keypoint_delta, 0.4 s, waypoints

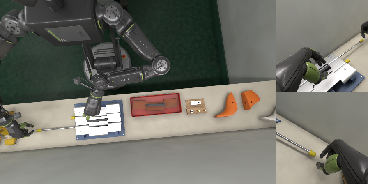R -643 945 -134, 16 99 1, 9 -1 -100, 5, tips 15 32 124, 15 62 125, 7 43 74, -10 40 66, -22 39 60. L -274 847 -23, -35 91 -22, 17 29 94, 24, tips 15 -28 124, 24 -66 125, 6 -66 125, -10 -40 66, -21 -39 60. Base. Camera 1861, 0 100 9, 100 0 0

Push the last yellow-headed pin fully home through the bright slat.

R501514500501501496500501505t499500500i500500500m500500500r500501500l500500500 L500500500501502504500499495t500500500i500500500m500500500r500500500l500500500 B500500500
